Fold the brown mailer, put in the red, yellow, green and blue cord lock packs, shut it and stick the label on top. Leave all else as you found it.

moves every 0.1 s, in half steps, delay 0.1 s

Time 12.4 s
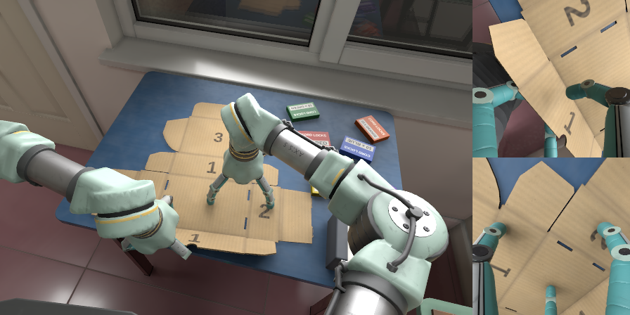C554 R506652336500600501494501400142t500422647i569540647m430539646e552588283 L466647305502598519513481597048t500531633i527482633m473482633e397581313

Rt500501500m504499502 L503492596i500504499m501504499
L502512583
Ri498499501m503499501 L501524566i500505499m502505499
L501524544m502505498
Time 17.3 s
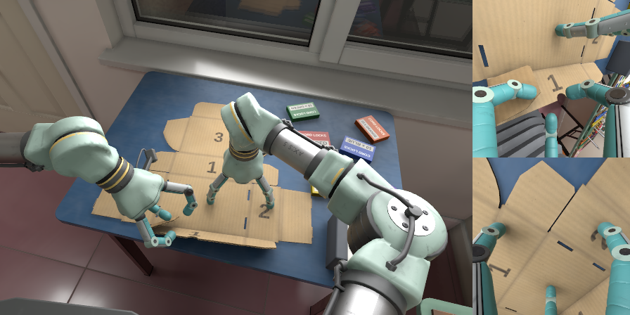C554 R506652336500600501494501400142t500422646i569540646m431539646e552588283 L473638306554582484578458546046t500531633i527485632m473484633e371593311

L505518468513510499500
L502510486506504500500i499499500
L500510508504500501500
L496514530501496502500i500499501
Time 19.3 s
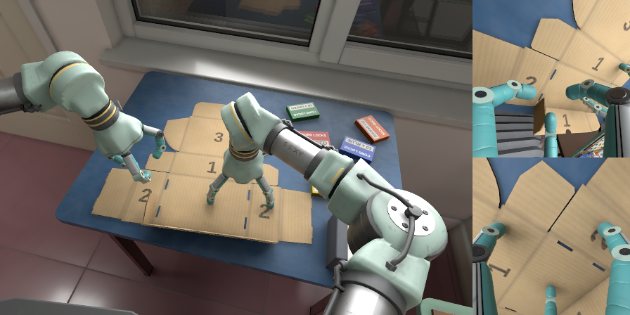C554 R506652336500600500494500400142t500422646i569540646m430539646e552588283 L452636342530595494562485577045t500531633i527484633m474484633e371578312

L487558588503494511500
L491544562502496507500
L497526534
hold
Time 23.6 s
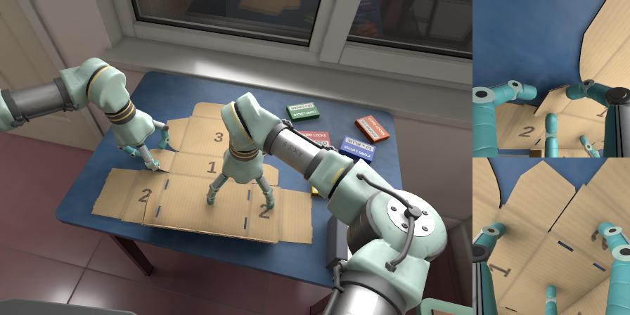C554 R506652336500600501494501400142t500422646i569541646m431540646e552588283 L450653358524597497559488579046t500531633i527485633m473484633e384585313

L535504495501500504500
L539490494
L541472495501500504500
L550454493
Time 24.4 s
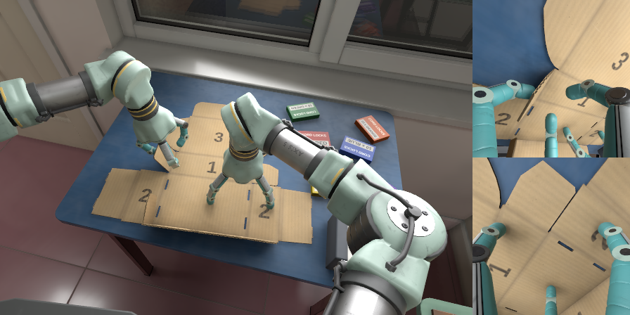C554 R506652336500600501494501400142t500422646i569541646m431540646e552588283 L467645356524597498559487579047t500531633i528484633m473484633e398581313

L580520489497500481500
L565536491498500485500i498501499
L548542492499500489500
L531536494
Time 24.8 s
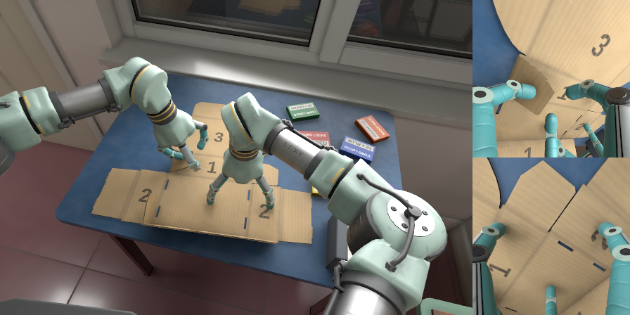C554 R506652336500600501494501400142t500422646i569541646m431540646e552588283 L478649354533594496558483580046t500531633i527484632m473484633e405586312

Li499501500
L504502499500500500500
L496482501501500502500
L487460501502500509500
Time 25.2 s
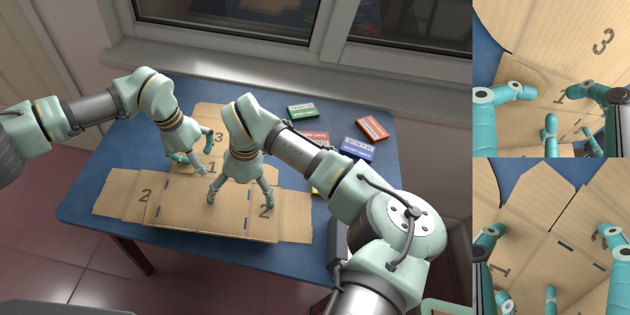C554 R506652336500600501494501400142t500422646i569541646m431540646e552588283 L480651354534594496558483580045t500531633i526485632m473484633e407588311

L476436504503500513500
L458424501503500519500i501500501
L438420498502500523500
L413438485502500521500
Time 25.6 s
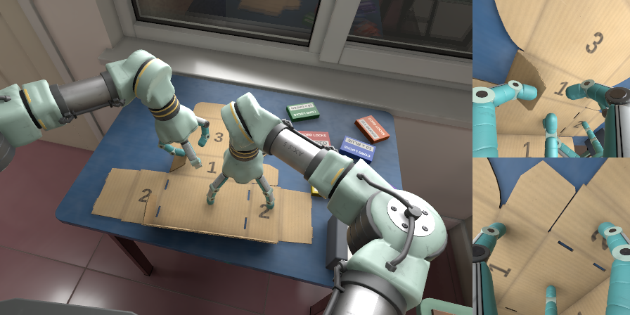C554 R506652336500600501494501400142t500422646i569541646m431540646e552588283 L476642354527596497559486579045t500531633i526485633m473484633e406581312

L389466466501500513500
L369494450499500502500
L359512439497500495500e321516497
L358522436498500493500
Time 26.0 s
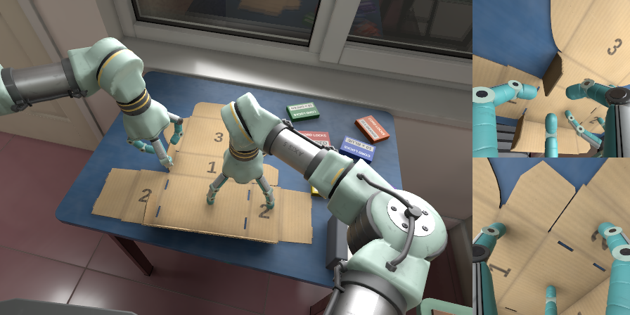C554 R506652336500600501494501400142t500422646i569541646m431540646e552588283 L458636349521598498560489579046t500531633i527485633m473484633e390573314

L364534436498500493500
L375542443
L391544450
L413540460
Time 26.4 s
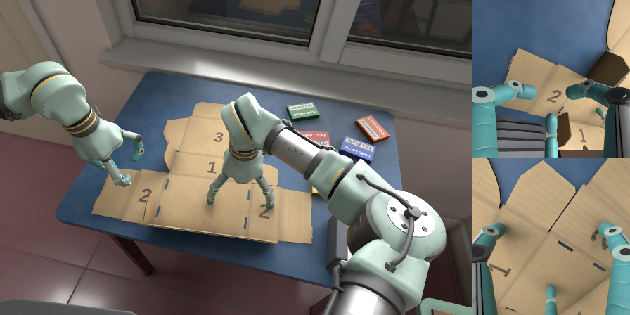C554 R506652336500600501494501400142t500422646i570541646m431540646e552588283 L437641339524597498559487580046t500531633i527485633m473484633e363578310

L438532471
L462520481
L480510490
hold
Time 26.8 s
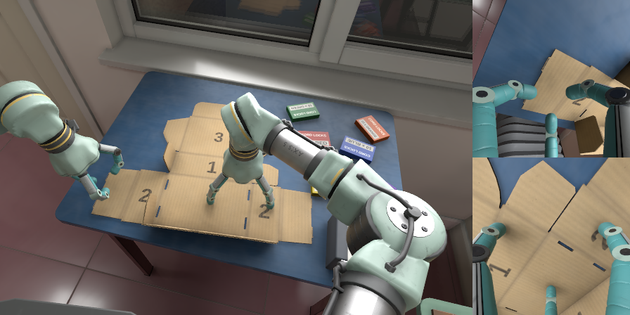C554 R506652336500600501494501400142t500422646i570541646m431540646e552588283 L426647335524597498559487579046t500531633i527485633m473484633e350581305

hold
hold
L502512501
L504526501
L504540499498500501500
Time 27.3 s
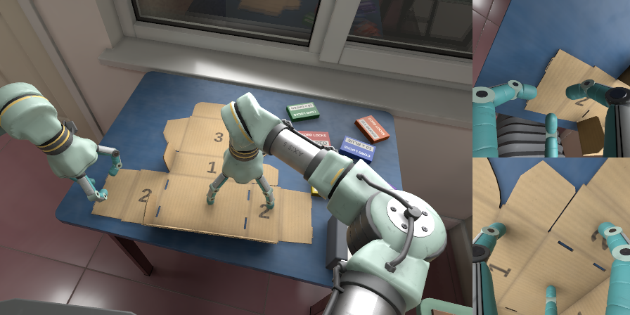C554 R506652336500600501494501400142t500422646i570541646m431540646e552588283 L426647334524597497559487579046t500531633i527485633m473484633e349581305

L508540500
L523530498
L538516496
L536504495
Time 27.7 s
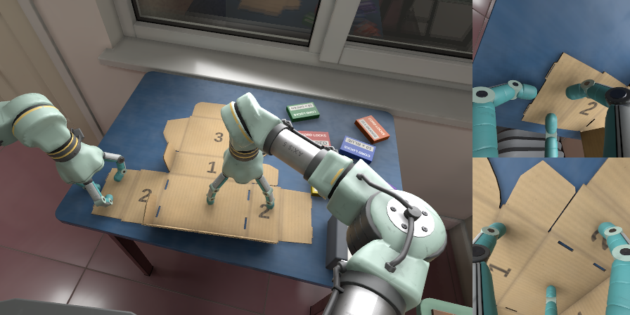C554 R506652336500600501494501400142t500422646i570541646m431540646e552589283 L428654334524597496559489580046t500531633i527485633m473484633e352585306

hold
L516500496
L511498497i494503500
L511494497i492504499
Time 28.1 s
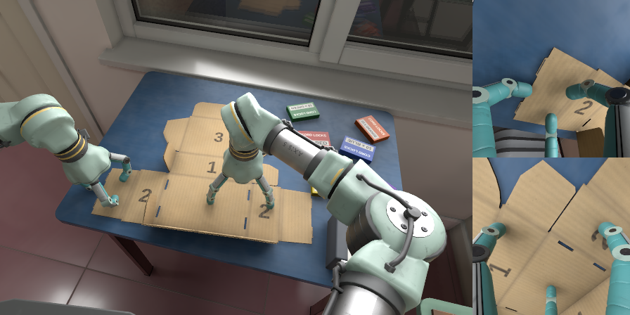C554 R506652336500600501494501400142t500422646i570541646m431540646e552589283 L430653334523597497559489580050t500531633i533481633m473484633e354585307

L509490498i491505499
L511480497i489506498
L515470498i488506497
L521458498i486507496
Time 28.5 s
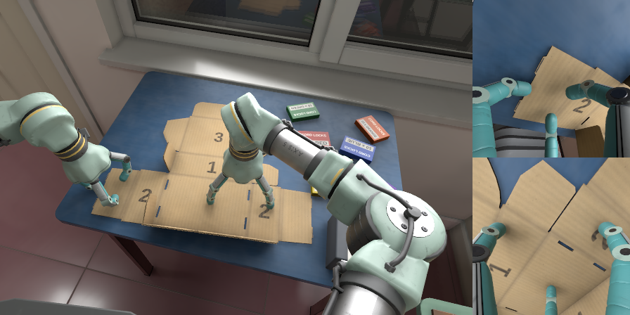C554 R506652336500600501494501400142t500422646i570541646m431540646e552589283 L431652334523597496559489580051t500531633i534481635m473484633e354584307

L528454495i485508495
L535454493i483510494
L535460493i482511492
L518472495i480512492
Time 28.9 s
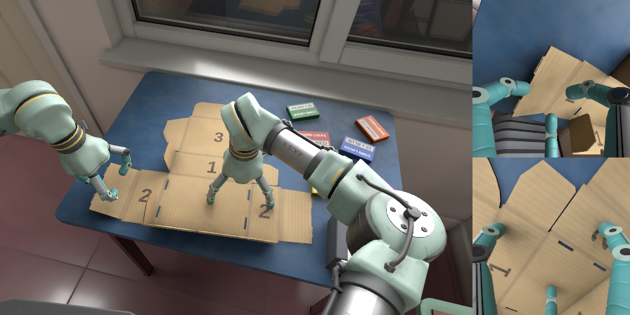C554 R506652336500600501494501400142t500422646i570541646m431540646e552589282 L433645334523597497559489580052t500531633i535479635m473484633e356581308

L496486499i479512491
L481498501i481511492
L474504503
L479502502i500500501
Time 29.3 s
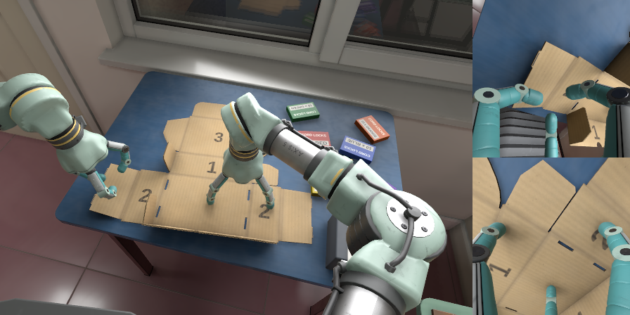C554 R506652336500600501494501400142t500422646i570541646m431540646e552589283 L432642334523597497560489579037t500531633i516491627m473484633e355578308

L487498501i510495506
Li512493506
Li509495504
hold
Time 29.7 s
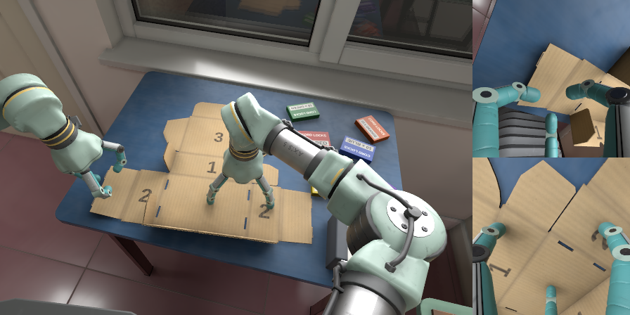C554 R506652336500600501494501400142t500422646i570541646m431540646e552589283 L430642334524597496559488580043t500531633i523487631m473484633e353579307

hold
L494520500
L487542503
L481562503500500500500
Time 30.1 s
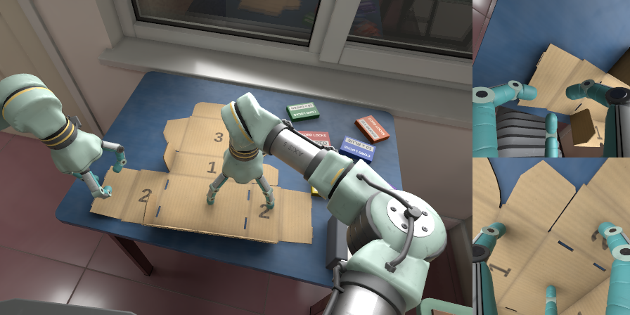C554 R506652336500600501494501400142t500422646i570541646m431540646e552588283 L429645334524597496559488580045t500531633i526485632m473484633e352580306

L482562504
L502546499
L526526497
L548508492
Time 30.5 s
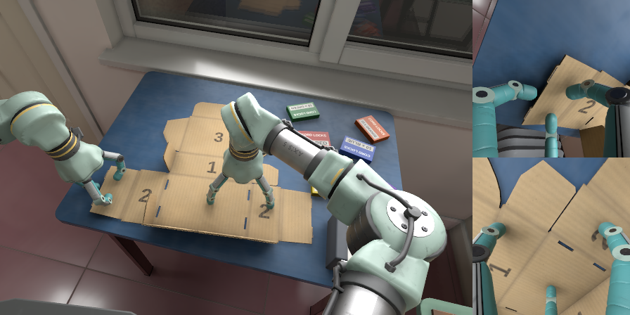C554 R506652336500600501494501400142t500422646i570541646m431540646e552589283 L427653334524597496559488580045t500531633i526485632m473484633e351584306

L556498490
L561494488
L560488485
L555470482
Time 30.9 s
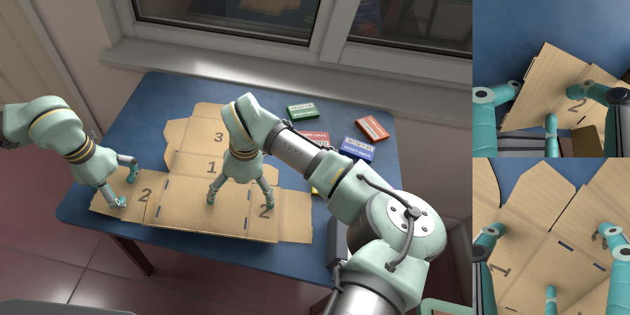C554 R506652336500600501494501400142t500422646i570541646m431540646e552588283 L436653333524597497559488580046t500531633i527485632m473484633e357586308

L548450478
L542432474503500505500
L541424472503500511500
L547426473502500517500
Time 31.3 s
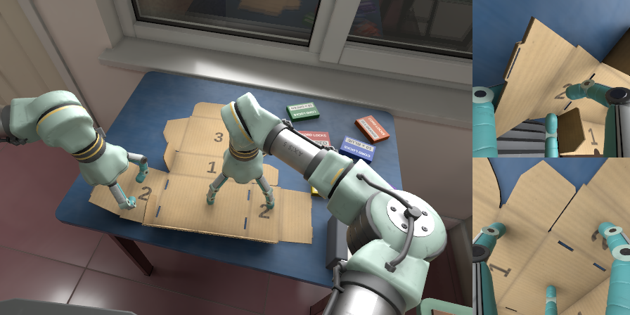C554 R506652336500600501494501400142t500422646i570541646m431540646e552588283 L443646329523597497559488580047t500531633i528484633m473484633e363582310

L555432473502500517500
L563440476501500513500
L570446480
L575458483i497500499
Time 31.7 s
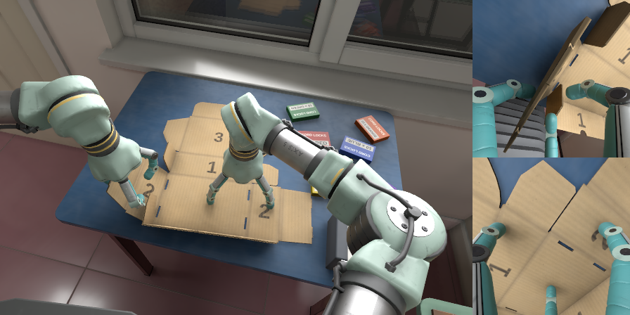C554 R506652336500600501494501400142t500422646i570541646m431540646e552588283 L453634325514599498560493579047t500531633i528484633m473484633e376571313

L580468487
L578478488
L565484489
L528482495
